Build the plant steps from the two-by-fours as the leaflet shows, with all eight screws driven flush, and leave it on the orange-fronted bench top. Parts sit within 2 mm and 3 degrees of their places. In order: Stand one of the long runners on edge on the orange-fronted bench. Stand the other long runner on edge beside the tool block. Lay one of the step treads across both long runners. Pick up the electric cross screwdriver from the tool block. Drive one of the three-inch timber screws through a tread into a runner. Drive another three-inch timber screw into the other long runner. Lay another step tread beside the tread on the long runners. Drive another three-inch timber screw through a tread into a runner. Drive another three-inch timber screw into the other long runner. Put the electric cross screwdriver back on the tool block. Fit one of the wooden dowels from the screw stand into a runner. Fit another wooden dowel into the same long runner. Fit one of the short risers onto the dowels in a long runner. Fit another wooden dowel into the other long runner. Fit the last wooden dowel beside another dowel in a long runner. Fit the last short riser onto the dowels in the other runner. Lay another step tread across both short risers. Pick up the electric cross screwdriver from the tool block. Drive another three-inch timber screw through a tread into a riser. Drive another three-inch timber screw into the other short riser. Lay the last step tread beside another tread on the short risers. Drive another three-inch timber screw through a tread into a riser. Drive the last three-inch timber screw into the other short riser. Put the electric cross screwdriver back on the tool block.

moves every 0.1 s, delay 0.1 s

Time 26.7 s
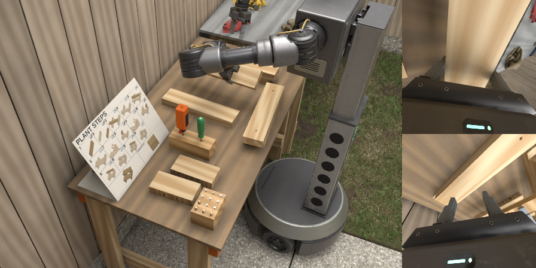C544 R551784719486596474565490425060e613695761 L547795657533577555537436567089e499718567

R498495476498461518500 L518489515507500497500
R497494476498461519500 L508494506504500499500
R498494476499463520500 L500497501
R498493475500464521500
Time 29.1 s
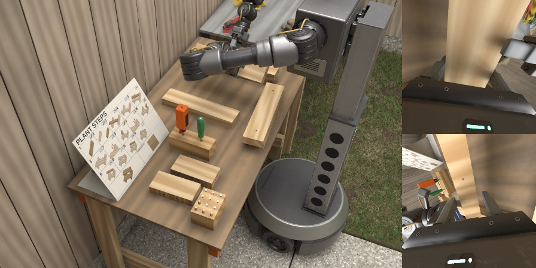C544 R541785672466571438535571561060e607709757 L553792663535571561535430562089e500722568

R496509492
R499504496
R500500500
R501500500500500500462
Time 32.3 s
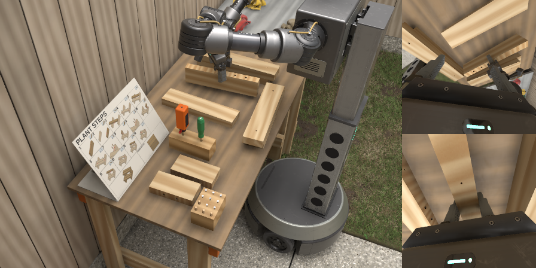C544 R532817672501600500534500594038e566710706 L522766618511597520456487589107e501679548

L476484466486478504500
L479485470489483504500e507479495
L482488476492487503500e508478494
L488491483495492502500e508481496
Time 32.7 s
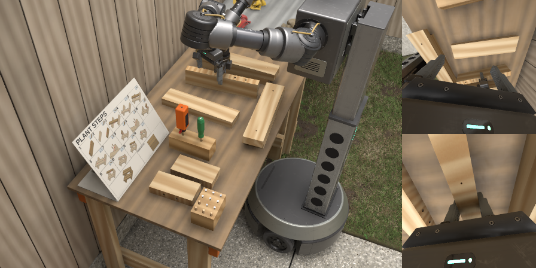C544 R531819672501600500534500594038e567712705 L513759606503600505432498573107e503672545

Le505488499
L498498497499499501500
L499500500
hold
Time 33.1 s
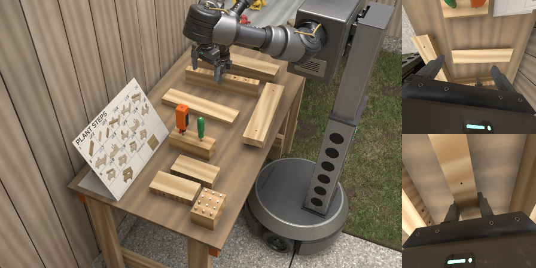C544 R531819672501600500534500594038e567712705 L510757601500600500427500568107e505666544

R501502499500500500517 L498503500500499500500
L490515501500497500500
R501499499 L481530502500494500500
R500481501 L472545504500490500500
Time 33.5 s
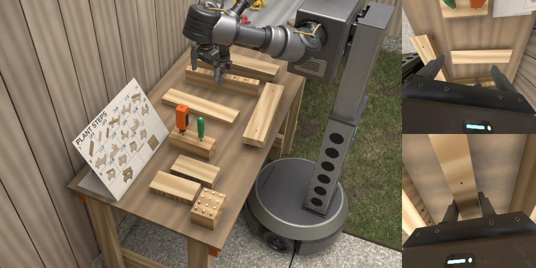C544 R532820672501600500534500594050e567712705 L509759601500600500426500567107e505668545

R500461501 L467553504500487500500
R502443504500501500500 L468552504500486500500
R506436506500503500500 L472546503500488501500
R513438515500510499500 L478537503500491501500e494523511
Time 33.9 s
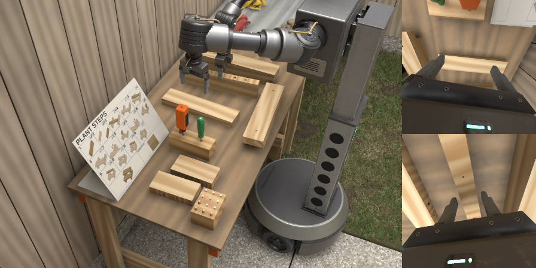C544 R532807672500600500535500594055e567703709 L497778603501600500416501555107e500681549

R521447523500518499500 L482529502500494501500e496517509
R528458531500524499500 L489517502
R531468535500527499500
R532474536500529499500
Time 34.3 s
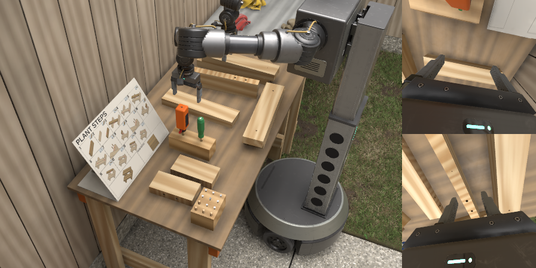C544 R539786680500600500553500585055e573688721 L490790604501600500412501547107e498689553

R532478536500530500500e530485539
R532479535500531500500e532485537
R531480535500531499500e533486534
R531480534500531499500
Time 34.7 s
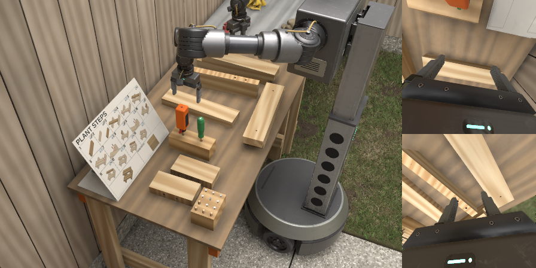C544 R551777693500600500581501558055e585682737 L490790604500600500412500547107e498689553

R531480535500531499500
R532479535501531499500e539481528
R532479535500530499500e541475523
R532479534500528500500e544477522
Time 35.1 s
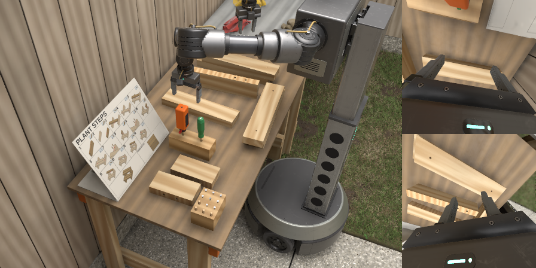C544 R563769707500600500598500520055e600676749 L490790604500600500412500547107e498689553

R531480534500526500500
R529481532500522500500
R526483529500518499500
R521486524500513499500
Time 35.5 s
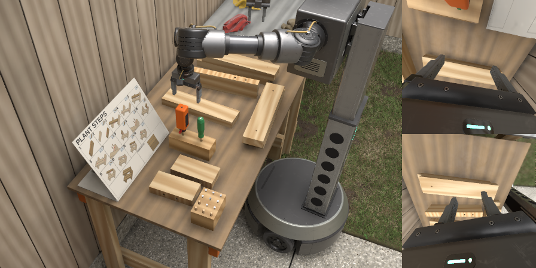C544 R575761720500600500599500485055e617670758 L490790604500600500412500547107e498689553

R517489519501509499500
R510493511
hold
R500500500500500500500
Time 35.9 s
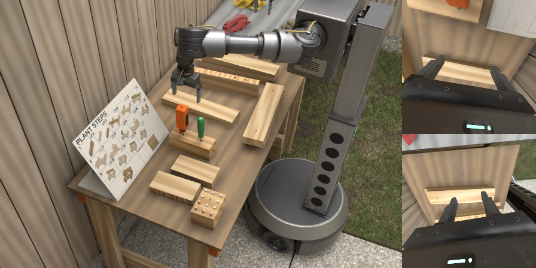C544 R582757727500600500596500472055e628668762 L490790604500600500412500547107e498689553

R499500500
hold
L504504503500504500500
L510510508500510500500
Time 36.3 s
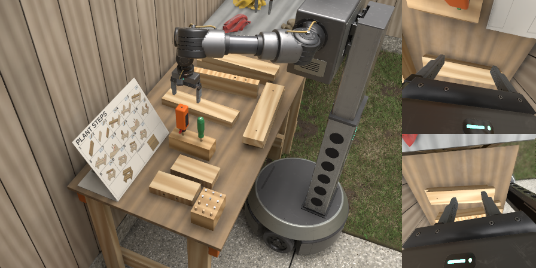C544 R582757727500600500596500472055e628668762 L490790604500600500412500547107e498689553

L516516512500519500500
L520520515500527500500
L521520516500533500500e497517514
L521521515500536500500
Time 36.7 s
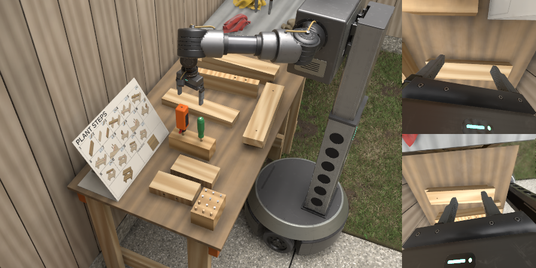C544 R582757727500600500596500472055e628668762 L495795608500600500424500565107e498692557

L520519514500537500500
L519519514501538500500
L519518514501538500500
L519519515500538500500
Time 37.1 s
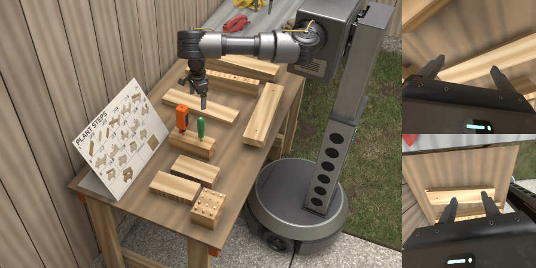C544 R582757727500600500596500472055e628668762 L503803613500600500464500593107e497698564

L520519514500537500500e501516519
L519519514500535500500e502520519
L518518513500531500500e502518516
L517516514500527500500e503514520
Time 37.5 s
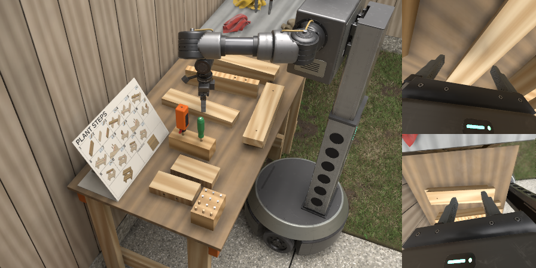C544 R582757728500600500596500472055e629668762 L510810619500600500513500599107e497704572

L516515512501521500500e503510518
L514514511501516500500
L510510507500511500500
hold
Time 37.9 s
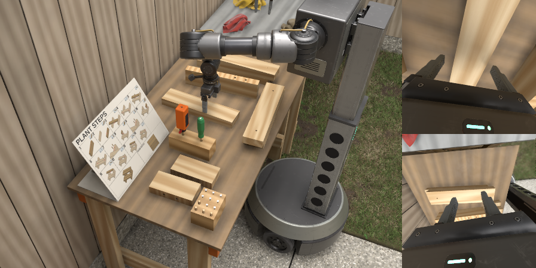C544 R582757728500600500596500472055e628668762 L516816624500600500542500591107e499708579

hold
hold
L500500500
hold
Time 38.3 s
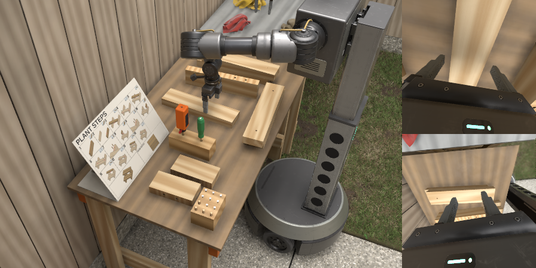C544 R582757727500600500596500472055e628668762 L517817624500600500547500588107e499709581

L500508500
L500522500
L500532499
L500531500
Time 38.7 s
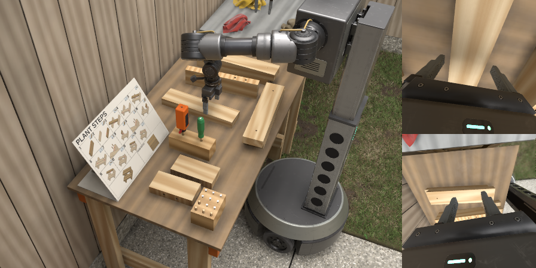C544 R582757728500600500596500472055e628668762 L518821625500600500547500588107e499712581

L500522500
Le502511498
hold
hold
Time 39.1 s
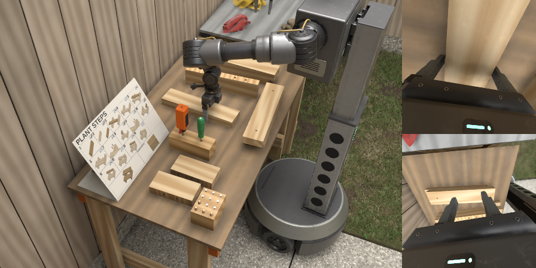C544 R582757728500600500596500472055e628668762 L517830624500600500547500588107e501720582

L501500500500500500466
hold
hold
hold
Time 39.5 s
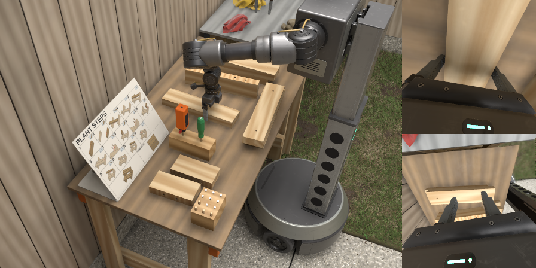C544 R582757727500600500596500472055e628668762 L518830624500600500547500589099e501720581

hold
hold
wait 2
R490493491497495502505 L501482503502500500500
R478486482494488504500 L503463507503500499500
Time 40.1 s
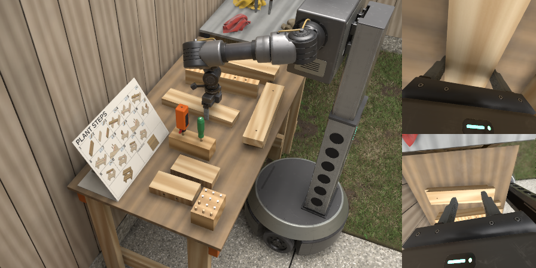C544 R582757727500600500596500472055e628668762 L518830624500600500547500589089e501720581

R468479474490480507500e493492494 L506443518507500497500
R465477470488474510500 L512434527511501495500
R465476470487471513500 L516431534514501493500
R466477470487469515500 L518433537516501493500e496466483
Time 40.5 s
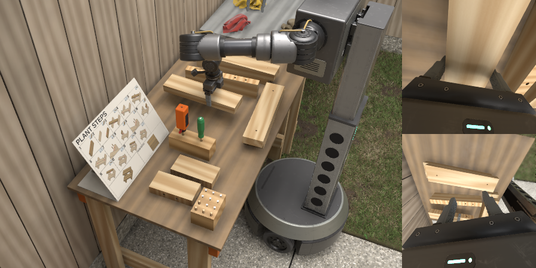C544 R569749717492599486600508499060e626666760 L521809632507599509547488588089e499709578

R466478472488469517500 L518435538518501492500e497470480
R466478472489469519500 L517435538519501491500e498473479
R466478471489470521500 L517435537520500491500e499479478
R466477471490471523500 L517434537520500491500e500482481
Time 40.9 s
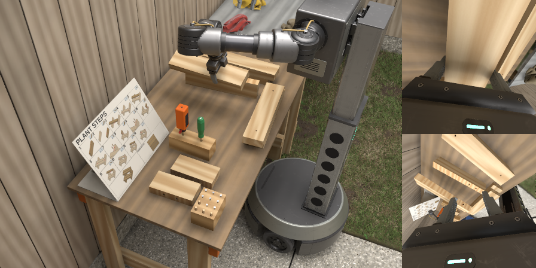C544 R556740707481592465588532536060e625668760 L528785646519593531544464582089e497698571

R467477472491473523500 L518434536519500491500
R468476473492476523500 L517433536518501492500
R469478474494479521500 L516437535516501493500
R471480476495484518500 L514442532514501494500
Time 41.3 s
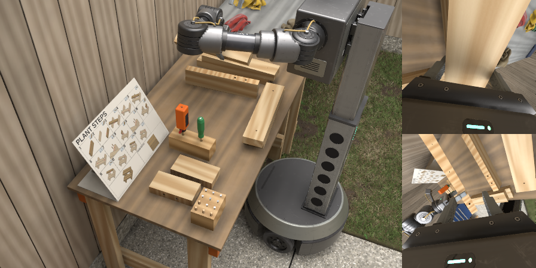C544 R543731696470579447557560557060e622671760 L535760660530580551538440571089e497692566

R476482480497488514500e487501494 L513450526511500496500e501486504
R481486483498492511500e489499495 L510459521508500498500e502486505
R489491490499496506500 L507474512505500499500e501491503
L503488505e501496501
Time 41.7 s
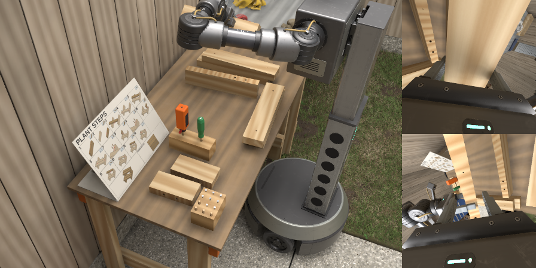C544 R534725689466572439536570562060e617672758 L540743669535571560535430563089e498686567

Le500499498
hold
hold
R496510490499500500500 L500499499501500502500
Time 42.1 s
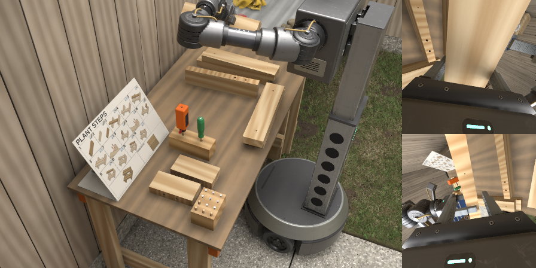C544 R533725689465571439535570562060e616672758 L540742670536571561534429562089e498686568

R491521481
R487528475
R487527475 L499498500502500501500
R489523478
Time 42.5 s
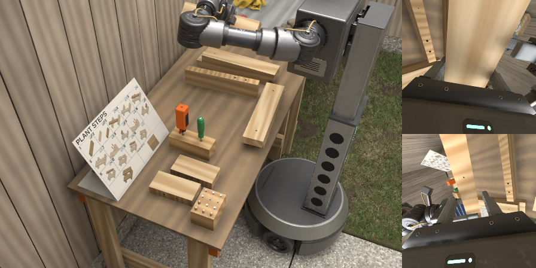C544 R529732682466571438535571561060e611676756 L540742670535571561535430562089e498686568

R493517484500500500500
R497510491
hold
hold
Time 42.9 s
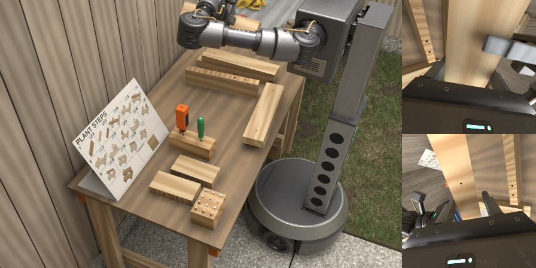C544 R527739676466571438535571561060e604680753 L540742670535570562535429561089e498686567

R500499500500500500462
hold
hold
L500498499
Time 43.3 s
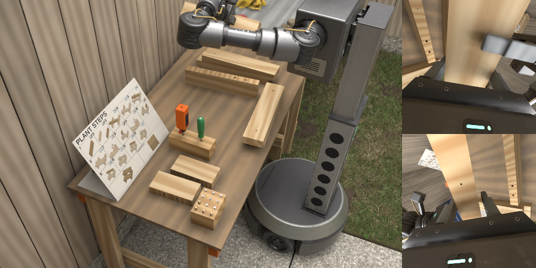C544 R526739676466571438536571561047e604681753 L540742670535570562535429561089e498686567

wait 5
R501499500
hold
hold
L500500500500500500518
hold
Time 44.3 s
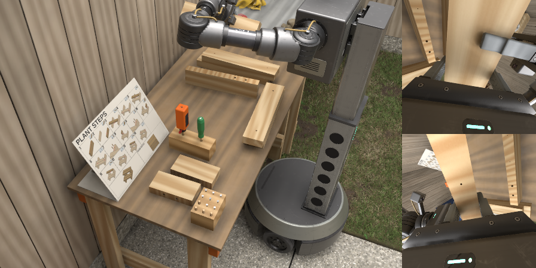C544 R527739676466571438536571561038e604680753 L540742670535570562535429561089e498686567

R501498499
hold
L497491491
L489475477
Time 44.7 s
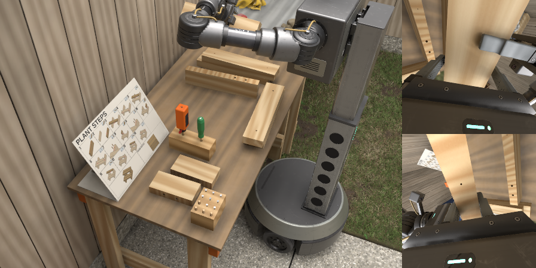C544 R527739676466571438536570561038e603680753 L540742670536570561535429561107e498686567

L481472462496496499500
L478486452489490496500e507479460
L479504448482484494500
L481515451478479493500
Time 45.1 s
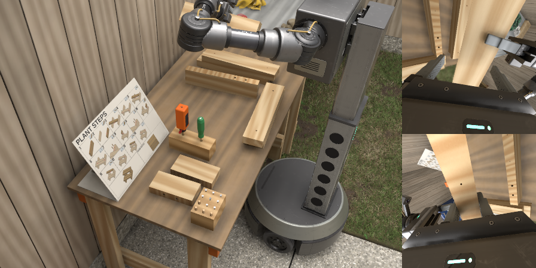C544 R527739676466571438536570561038e604680753 L532734656533574558527434570107e499680555

L482520455476476493500
L483520458476475494500
L483520458476473496500
L484519459477472497500
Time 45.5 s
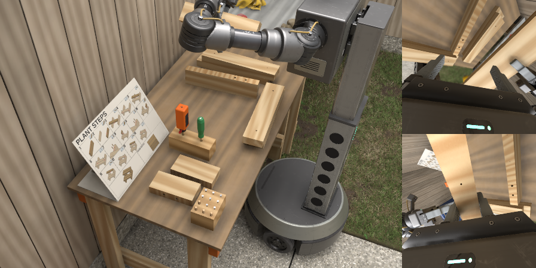C544 R527739676466571438536570561038e604680753 L525741639524587542497457590107e501676547

L484519458478471499500e504487501
L484518458479470500500
L484517459480471502500
L484517459482472503500
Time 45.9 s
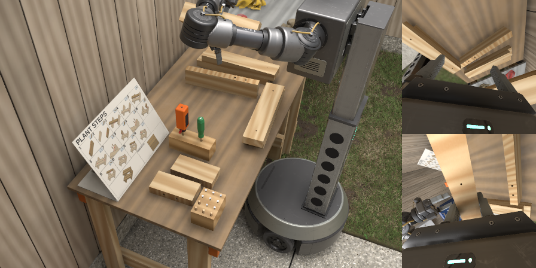C544 R527739676466571438536570561038e603680753 L518748623512597523460483590107e503672546

L484517460484475504500e504489501
L485516463487478504500e504489497
L488513467490483504500e504491497
L490511472493487503500e504493495
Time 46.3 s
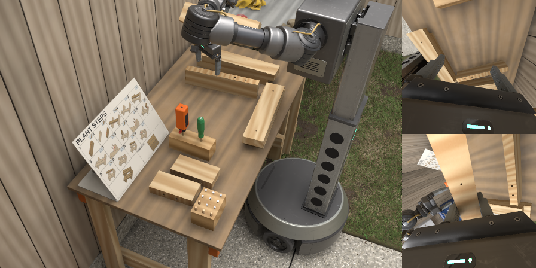C544 R527739676466571438536570561038e604680753 L512755608503600506433497574107e504669546

L493507481496492502500e504492497
L497503490
hold
L501500500
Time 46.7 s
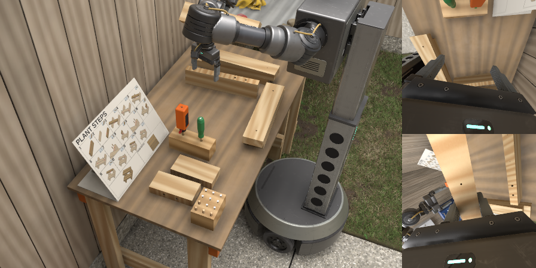C544 R527739676466571438536570561038e604680753 L510757601500600501426499568107e505666544

hold
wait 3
R501497500
hold
hold
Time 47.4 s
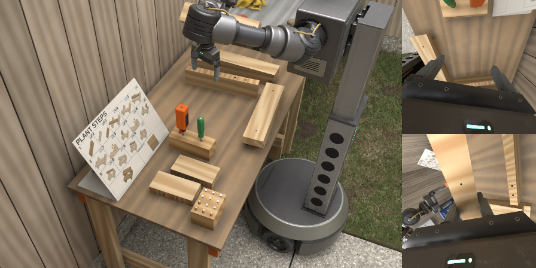C544 R527739676466571438536570561038e604680753 L510757601500600501427499568107e505666544

hold
B500500501
B500500508
B500500520
L500500498 B500500535
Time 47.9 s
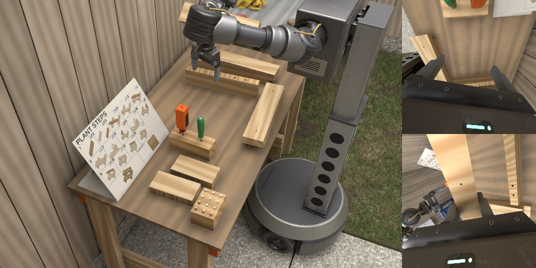C544 R526739675467571438535571562038e603680753 L510757600500600501426499567107e506666543

R500498497 B500500547
B500500559
R500498497 B500500567
L501499498 B500500573
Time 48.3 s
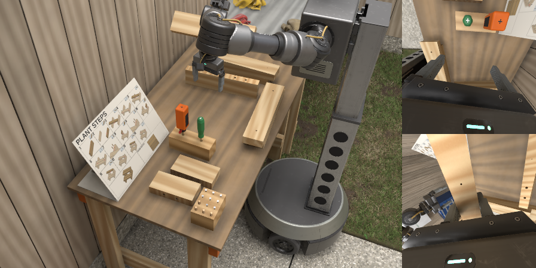C544 R518739657477571434525570566038e585680747 L513757581500600501417499555107e516666526

B500500575
R501497500 B500500574
L501500500499500500500 B500500571
B500500565
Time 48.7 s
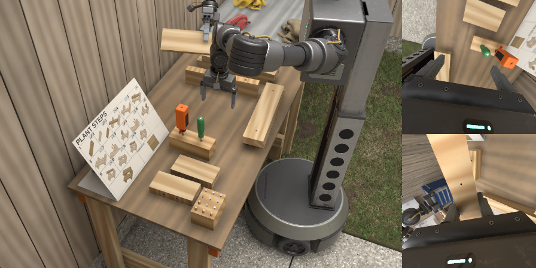C544 R510739629492571430510570570038e556680731 L523757553500600501407499536107e537666501

L501499501 B500500557
B500500546
R501498502 L501499502 B500500532
R501498503 B500500518
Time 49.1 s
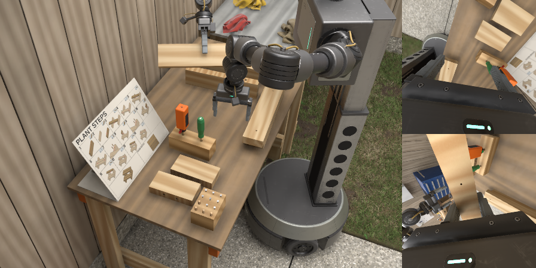C544 R509738608503571430499570571038e537680715 L533757536500600500402500520107e557666486

hold
R500498504 L499499503
hold
hold
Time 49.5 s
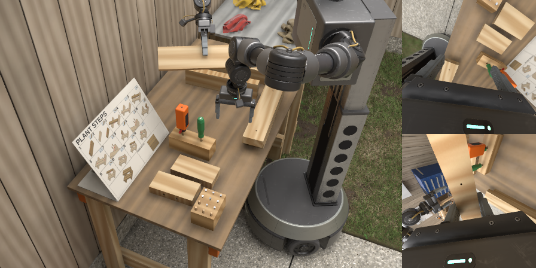C544 R509738607504571430498570571038e534680712 L535757534500600500402500519107e561666483

L501500499
R501498499
hold
hold
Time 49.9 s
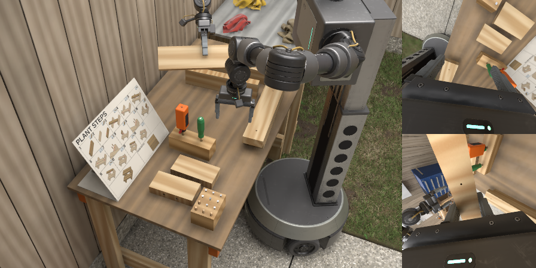C544 R509738606504571430498570571038e534680713 L535757534500600500402500519107e561666484

hold
R500515499503501499500
R500531497507502498500
R499548496512504497500
